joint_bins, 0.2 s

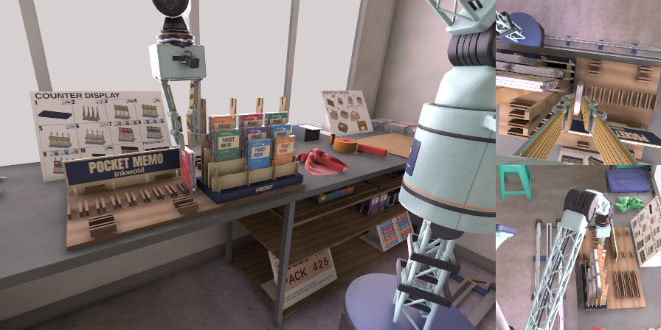R joints -34 50 91 -2 42 -115, 733 460 170, -3 -5 -100, 49 87 -6, 20. Torso joints 251. Base. Camera 258 1009 354, 42 -84 -34, -89 -46 4

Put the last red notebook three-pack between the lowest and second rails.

128 130 129 128 125 128 29 128 128 128 128
